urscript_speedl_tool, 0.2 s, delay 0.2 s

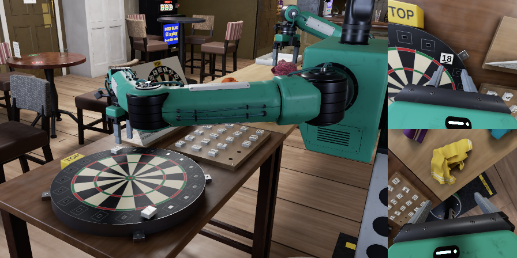R 415 287 1578, 0 100 -1, 86 0 50, 110. L -232 475 1115, 0 100 0, 53 0 85, 46. Base. Camera 545, 1 37 93, 100 -2 0

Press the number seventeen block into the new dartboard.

speedl(in_tool([0.000, 0.000, 0.000, 0.00, 0.00, 0.00]), a=5) # right
rq_move(0) # right
speedl(in_tool([-0.167, 0.169, -0.002, -0.01, -0.02, -0.03]), a=5) # left
rq_move(148) # left
set_base([0.000, 0.000, 0.00])
